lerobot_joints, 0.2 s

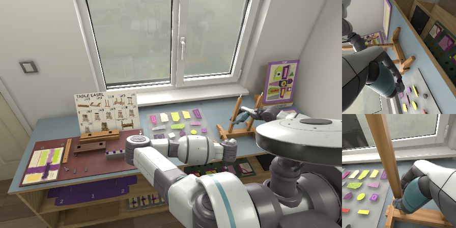R joints 65 61 -53 102 66 -35 56, 769 -248 157, 8 64 -77, 99 -12 1, 16, tips 22 39 153, 30 74 155, 6 76 155. L joints 92 28 -100 125 7 -74 16, 602 -87 139, 74 26 -62, -26 96 10, 1, tips 22 -44 153, 24 -74 154, 9 -56 79. Torso joints 477. Base. Camera -140 383 1112, 73 -16 -67, -19 -98 2
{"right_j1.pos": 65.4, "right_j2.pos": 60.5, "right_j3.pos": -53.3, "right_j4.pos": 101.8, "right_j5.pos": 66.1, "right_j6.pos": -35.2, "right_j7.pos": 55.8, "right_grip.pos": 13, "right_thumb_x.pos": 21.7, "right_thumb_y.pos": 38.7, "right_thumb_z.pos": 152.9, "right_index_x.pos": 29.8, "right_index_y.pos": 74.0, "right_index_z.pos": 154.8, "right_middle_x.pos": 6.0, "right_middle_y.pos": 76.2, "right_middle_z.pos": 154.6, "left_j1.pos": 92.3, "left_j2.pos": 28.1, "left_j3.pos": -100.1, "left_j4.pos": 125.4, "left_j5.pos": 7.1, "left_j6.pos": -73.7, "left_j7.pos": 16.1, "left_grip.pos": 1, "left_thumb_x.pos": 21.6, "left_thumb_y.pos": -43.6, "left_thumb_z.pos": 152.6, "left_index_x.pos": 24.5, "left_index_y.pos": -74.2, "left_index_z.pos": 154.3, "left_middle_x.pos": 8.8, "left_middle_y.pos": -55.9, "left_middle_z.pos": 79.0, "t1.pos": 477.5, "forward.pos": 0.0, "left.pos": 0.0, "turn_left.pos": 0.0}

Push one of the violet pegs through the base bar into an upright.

{"right_j1.pos": 65.2, "right_j2.pos": 60.3, "right_j3.pos": -53.5, "right_j4.pos": 101.5, "right_j5.pos": 66.0, "right_j6.pos": -34.9, "right_j7.pos": 55.6, "right_grip.pos": 0, "right_thumb_x.pos": 25.7, "right_thumb_y.pos": 70.7, "right_thumb_z.pos": 139.9, "right_index_x.pos": 28.8, "right_index_y.pos": 51.0, "right_index_z.pos": 144.8, "right_middle_x.pos": 6.0, "right_middle_y.pos": 63.2, "right_middle_z.pos": 148.6, "left_j1.pos": 91.7, "left_j2.pos": 20.9, "left_j3.pos": -104.2, "left_j4.pos": 120.1, "left_j5.pos": 2.5, "left_j6.pos": -74.3, "left_j7.pos": 12.3, "left_grip.pos": 0, "left_thumb_x.pos": 22.5, "left_thumb_y.pos": -54.2, "left_thumb_z.pos": 149.6, "left_index_x.pos": 26.2, "left_index_y.pos": -62.4, "left_index_z.pos": 150.6, "left_middle_x.pos": 8.8, "left_middle_y.pos": -55.1, "left_middle_z.pos": 79.6, "t1.pos": 477.7, "forward.pos": 0.0, "left.pos": 0.1, "turn_left.pos": 0.0}
